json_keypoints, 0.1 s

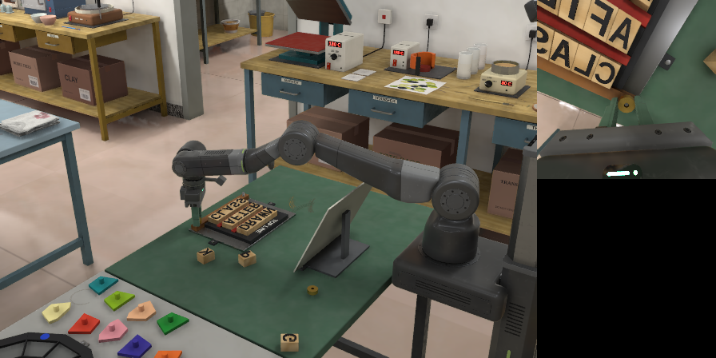R 809 204 39, 0 0 -100, -53 85 0, 28. Base. Camera -430 1477 1024, 54 -72 -43, -81 -59 -2
{"arm": {"points": [808.7, 203.7, 159.2, 821.5, 183.3, 39.2, 795.8, 224.3, 39.2]}, "base": [0.0, 0.0, 0.000]}

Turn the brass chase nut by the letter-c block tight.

{"arm": {"points": [808.5, 204.5, 159.2, 825.4, 177.8, 39.1, 791.4, 231.3, 39.2]}, "base": [0.0, -0.1, 0.000]}
